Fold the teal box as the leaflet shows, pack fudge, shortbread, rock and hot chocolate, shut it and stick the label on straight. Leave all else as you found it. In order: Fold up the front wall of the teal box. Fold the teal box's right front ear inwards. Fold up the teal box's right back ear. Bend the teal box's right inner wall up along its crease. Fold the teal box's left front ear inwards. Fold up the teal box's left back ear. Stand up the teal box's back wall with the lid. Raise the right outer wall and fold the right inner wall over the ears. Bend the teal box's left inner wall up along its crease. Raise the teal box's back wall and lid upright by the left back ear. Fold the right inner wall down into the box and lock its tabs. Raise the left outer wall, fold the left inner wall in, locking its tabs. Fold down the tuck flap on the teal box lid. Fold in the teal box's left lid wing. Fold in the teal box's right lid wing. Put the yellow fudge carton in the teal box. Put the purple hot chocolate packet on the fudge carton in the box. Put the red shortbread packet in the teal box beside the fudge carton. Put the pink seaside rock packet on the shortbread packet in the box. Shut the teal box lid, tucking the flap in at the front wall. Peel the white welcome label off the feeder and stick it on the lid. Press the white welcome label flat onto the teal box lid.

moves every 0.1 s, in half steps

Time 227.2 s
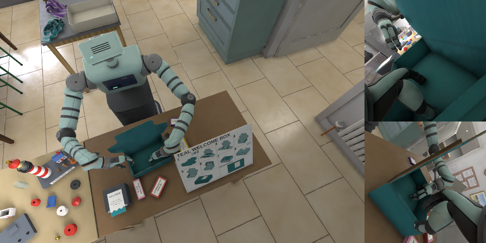C563 R420749310529594482588481544031t513518604i518561605m503561605e333732348 L456772329493599512589501546073t513505604i518417606m504419603e503729401

R441484495549520490500
R429510494558524489500
R432518494558524489500
R438512495556526490500
R443500496554530489500
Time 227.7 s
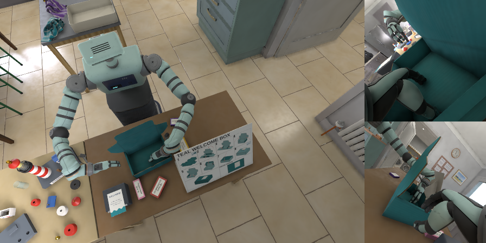C563 R403749311540589522590458508031t513518604i518561605m503561605e320735351 L456772329493599512589501546074t513505604i518417606m504420603e503729401

R449486494554534489500
R455474492552536490500
R461466493549538490500
R467456494547540491500e454506525
R476448500547540491500
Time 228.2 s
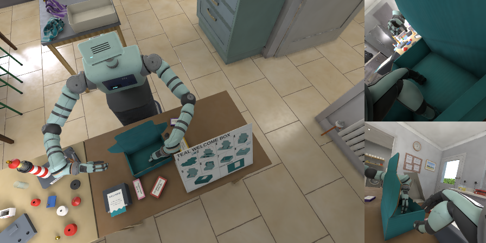C563 R390738310562565543577459451031t513518604i518561605m503561605e306737358 L456772329493599512589501546074t513505604i518417606m504420603e503729401

R487440509546540489500
R507426524546538489500
R526416540546534489500
R545416554539526490500
R560418561533520491500
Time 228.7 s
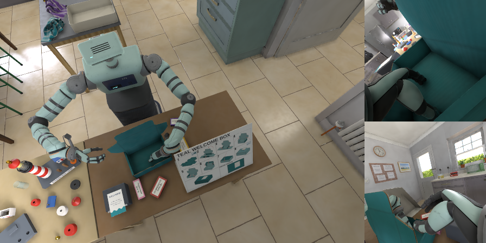C563 R396717320581541542553480418031t513518604i518561605m503561605e293725364 L456772329493599512589501546074t513505604i518417606m504420603e503729401

R561424559529516492500
R557436553524514493500
R546464538515508494500
R535488522e512470489
R519498509
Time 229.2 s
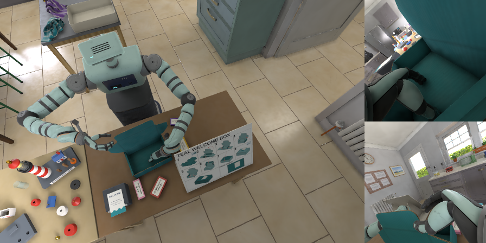C563 R409705331586531541545490411031t513518604i518561605m503561605e293707361 L456772329493599512589501546074t513505604i518417606m504420603e503729401

R507500503
hold
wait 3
R503498498
R505498497
hold
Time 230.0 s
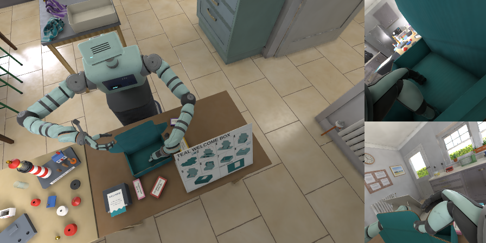C563 R409705331586531541546491411031t513518604i518561605m503561605e294706361 L456772329493599512589501546074t513505604i518417606m504420603e503729401

hold
R502498499
hold
R511502502t500504500i500495500m500495500
R527510510503498500500
R538514515t500504500i500495500m500495500
R538512515500498500500t500504500i500495500m500495500
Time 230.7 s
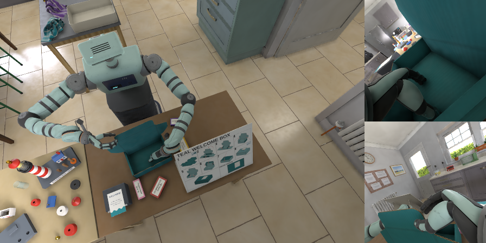C563 R413707333586531542546492412023t513521604i518557605m503557605e297706358 L456772329493599512589501546074t513505604i518417606m504420603e503729401

R527508510i500495500m500495500
R515504507t500503500i500495500m500494500
R507500503t500503500i500494500m500494500
Rt499503500i500494500m500494500
Rt499504500i500494500m500494500
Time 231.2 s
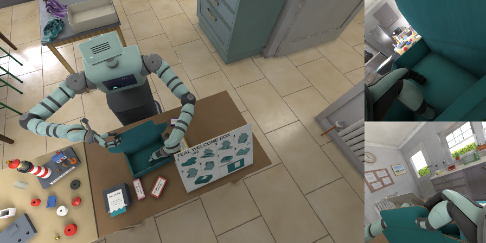C563 R418708335585531542547491412010t513526604i518548606m503548606e299706356 L456772329493599512589501546074t513505604i518417606m504420603e503729401

Rt500504500i500494499m500494499
Rt500504500
R503500500t500504500i500497500m500497500
Rt500501500i499500500m500501500
Rt501507498i499495498m500498499
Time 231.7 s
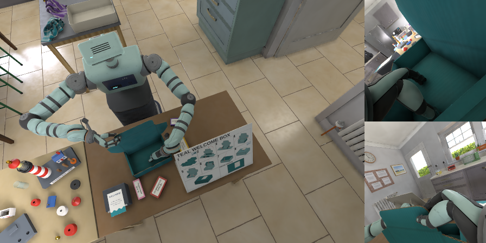C563 R417708335585531542547491412001t513530605i518544606m503543605e299706356 L456772329493599512589501546074t513505604i518417606m504420603e503729401

R505500497505502504500t502514495i499489495m500495497
R507502493513502508500t502520492i499488494m501494497
R508504487526500513500i499490494
R512504482539500521500t502522491i498489495m501494498
R513506481546500527500
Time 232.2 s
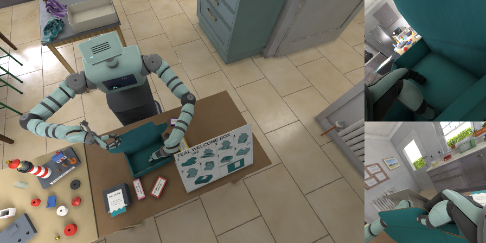C563 R419709333583530548546513412000t513531604i517541605m504542605e303703354 L456772329493599512589501546074t513505604i518417606m504420603e503729401

R512512479548500527500m500493497
R513514481551500528500
R512518482551500528500
R510524483550500529500i495492496m499491495
R511530485550500529500
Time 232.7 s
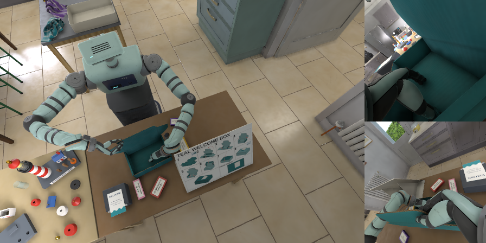C563 R421711328575524561537562431000t514529605i519538604m505542605e313700349 L456772329493599512589501546074t513505604i518417606m504419603e503729401

R511534488551500530500i497491495m499492496
R508538490551500530500
R504534492550500529500e550520484
R504532495550500529500t501522491i500488494m501496498e551536486
R502532499550502529500e551538486
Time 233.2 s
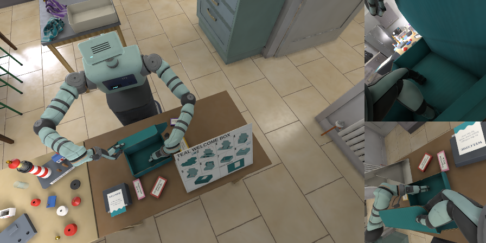C563 R422718326570510570517594469000t514529605i516540604m502539604e326703345 L456772329493599512589501546074t513505604i518417606m504420603e503729401

R501530502550500529500e555556491
R502528503542500524500e553572495
R502524503530500518500e544566501
R501518502518500512500e531546503
Re517522503
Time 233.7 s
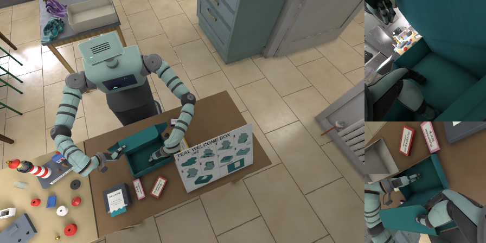C563 R422723327569499572499600503000t515529605i518540605m503538604e338717344 L456772329493599512589501546074t513505604i518417606m504420603e503729401

hold
hold
hold
hold
R502500499490502497500t499511496i499493497m501499499
R502494496479502491500t501500500i500499500m500499500
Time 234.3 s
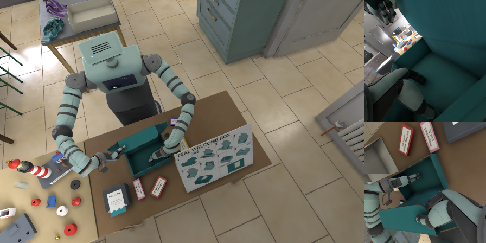C563 R422723327570499572500600501000t515529605i518540605m503538604e337718344 L456772329493599512589501546074t513505604i518417606m504420603e503729401

R501488494474500487500t500499500i500501500m500501500
R500486493470500485500t500499500i500502500m499502500
R499482491465502481500t499499500i500505501m499503500
R492476489459502477500t499500499i501508501m499504500
R475470478454500476500t498495499i501513501m499513501
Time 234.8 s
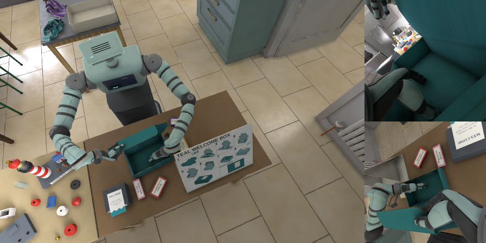C563 R421719326570509571514596474004t515524605i518540605m502540604e332720345 L456772329493599512589501546074t513505604i518417606m504419603e503729401

R458464468450500474500t498489498i500518500m499518501
R443464472449498472500t498483499i500519500m500520501e453526513
R432468484450496474500i500519500m501517501e448534520
R419480510452492477500t499493500m502512500
R409494537453486479500t499500500
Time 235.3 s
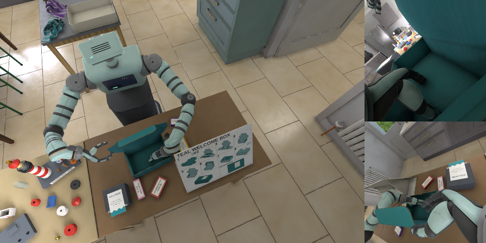C563 R404710321573526564537563432046t513508604i518567606m502566605e316727350 L456772329493599512589501546074t513505604i518417606m504420603e503728401

R407504548452482480500t500502500m501503500
R414514548452480480500e439564555
R435536543455476481500e468580555
R459558536456470482500e494588551
R487576524462468485500e522586541
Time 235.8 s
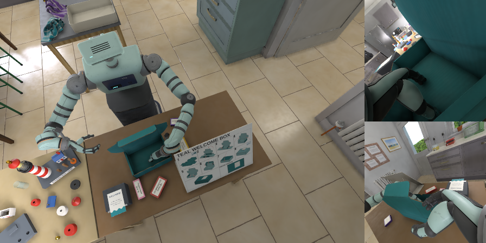C563 R383718334567542561559519422047t513510604i518569606m503569605e303746365 L456772329493599512589501546074t513505604i518417606m504420603e503729401

R509582513469470487500e537576532
R516568508477476492500e535556522
R512548506485482496500e526534513
R507524503
hold
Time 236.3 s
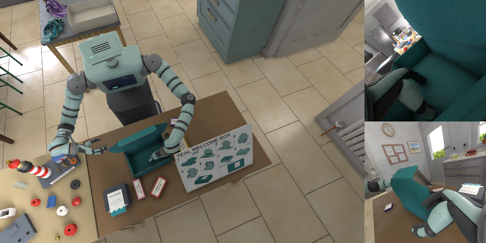C563 R385734336558550564574500433047t513510604i518569606m503569605e310759371 L456772329493599512589501546074t513505604i518417606m504420603e503729401

R503500500500500500500
hold
hold
Re470476496
Re439448494
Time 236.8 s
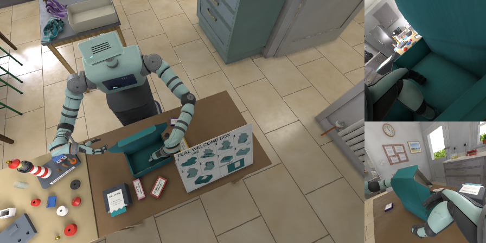C563 R385734337558550564574500433047t513510604i518569606m503569605e307757371 L456772329493599512589501546074t513505604i518417606m504420603e503729401

Re433436496
Re441430495
Re446424496
Re455422495
Re469438495
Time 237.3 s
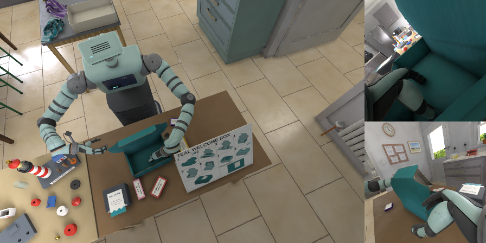C563 R385734337558550564574500433047t513510604i518569606m503569605e291737370 L456772329493599512589501546074t513505604i518417606m504420603e503728401

hold
hold
hold
R519498499 L503526505
R536498499 L503528505
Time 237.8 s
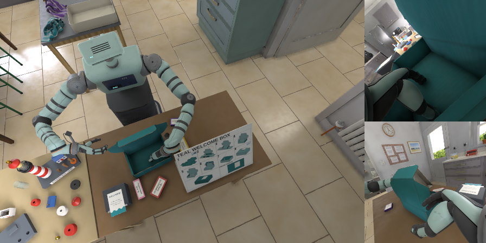C563 R386734336558550564574500433047t513510604i518569606m503569605e290734369 L456772329493599512589501546074t513505604i518417606m504420603e503729401

R543500492502502499500 L503530505
R544500479503506498500 L503532505
R539502465505510494500
R533504457509514491500
R538502464510522490500
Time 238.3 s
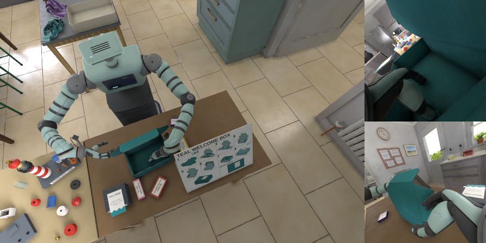C563 R396734331563546562570500429046t513510604i518569606m503568605e298737364 L456772329493599512589501546074t513506604i518417606m504420602e503729401

R546502475509526489500
R552502488509528489500
R554502496509526489500m501503500
R548502505506522488500m501503500
R542500512505518489500i500504499m500501500
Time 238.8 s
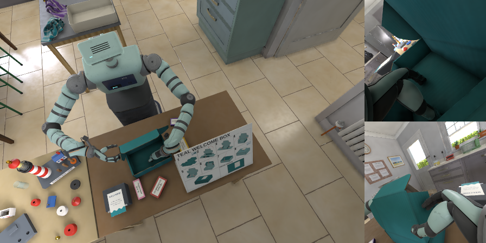C563 R409735326582532548550500413045t513510604i517565605m504569605e301741363 L456772329493599512589501546074t513506604i518418606m504421602e503729401

R527500508i500506499
R512500504i500506500m500499500e502494496
L505532504
hold
Ri501501500
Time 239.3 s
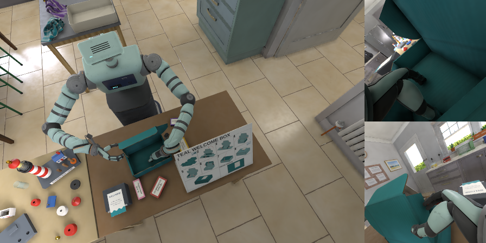C563 R412734327585529544547500412048t513510604i517571605m504569605e302740363 L456772329493599512589501546074t513506604i518418606m505421602e503729401

R506502498t500504500i501498500m500497500
R520504501t500506500i500495500m500495500
R533506506i500494500
R534502510t500504500i500495500m500495500
R528500515t500499500i500495500m500495500
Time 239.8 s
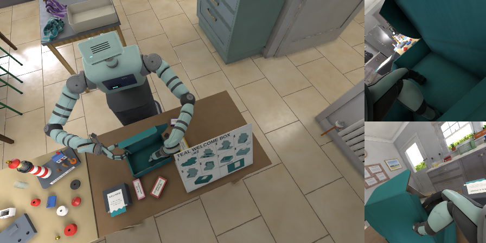C563 R417735329585529545547500412037t513514604i518565605m504563605e305741361 L456772329493599512589501546074t513506604i518418606m505421602e503729401

R522498514500502500500i500500501m500495500
R518500512i500502500m500495500
R515500511i501500500m499500500
R512500511t500507499i500494499m500499499
R510498510
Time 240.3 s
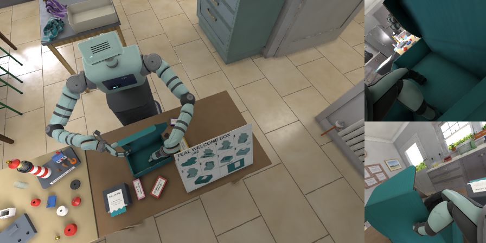C563 R421735333585529544546500411033t512515604i518562605m503559605e307741360 L456772329493599512589501546074t513506604i518418606m505421602e503729401

R509498509t500507500
R509500509t501506500i500495500m500497500
R506500508t502506499i500495499
R505498507t501507499i500494499m500497500
R505498507t501507499i500493499m500496500
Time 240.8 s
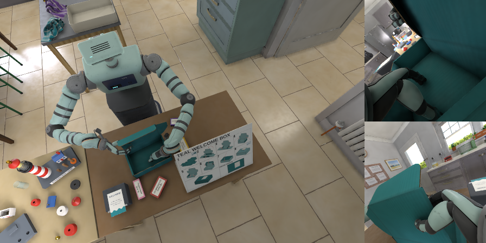C563 R422735335585529544546500411023t512522603i518558605m504557604e307742360 L456772329493599512589501546074t513506604i518418606m505420602e503729401

R505498507t501507499i500493499m500496499
Rt502508499i500492499m500495499
Rt502508498i500492498m500495499
R504500499t502509498i499492498
Rt502510498i499492498m500496500
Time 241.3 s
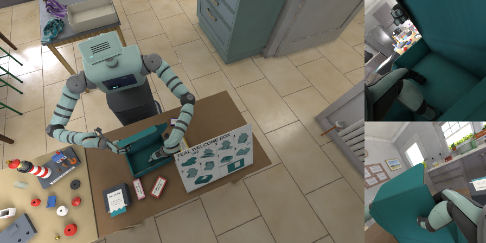C563 R422735336585529544546499411008t513529602i517550604m504550604e307742360 L456772329493599512589501546074t513506604i518418606m505420602e503729401

Rt502510498i500493498m500496500
Rt502510497i500492497m500496499
Rt502512496i500490496m500494498
Rt502513495i499489496
Rt502514495i499489496m500494498 Le488526501
Rt502516494i499488496m500493498 Le480548502
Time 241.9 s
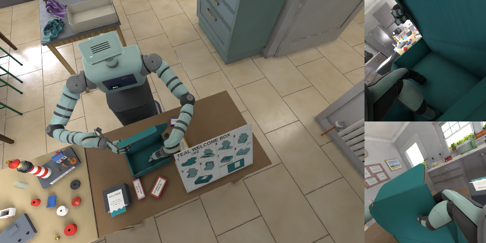C563 R422735336585529544546499411005t512531603i517548604m503548604e307742360 L456772329493599512589501546074t513506604i518418606m505420602e502730401

Rt503517493i500487495m501493497 L503532505e472560502
Rt503518493m501492497 Le467560501
Rt503520492i500486494m501492496 Le462558502
Rm500492496 Le462552502
Rt503522490i498485494m500491496
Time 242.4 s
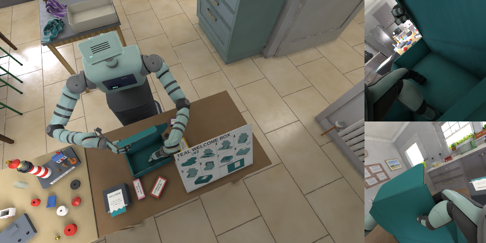C563 R422735336585529544546500411004t513531603i519548604m504547604e307742360 L456772329493599512589501546074t513506604i518418606m505421602e495742401

Rt503523489i497485493m500491495
Rt503524488i498484492m501490495
Rt503523490i500485493m501491495
Rt504525488i503483492m501490495
R502500499t502515494i502490496m500494497
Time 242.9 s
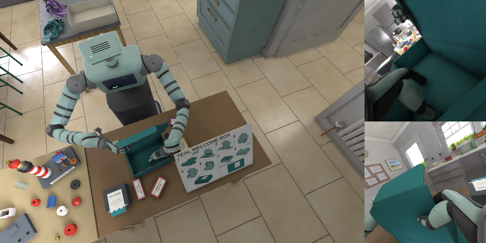C563 R422735336585529544546499411004t512531603i516547604m504547604e307742360 L456772329493599512589501546074t513506604i518418606m505421602e495743401

R496498498t500502500i499498500m500499500 L506532505
R490500492t500499500i499501500m500501500
R487500485t500499500i498501500m500501500
R483500480t500499499i499502499m500502499
R482500478t500499499i499502499m500503499
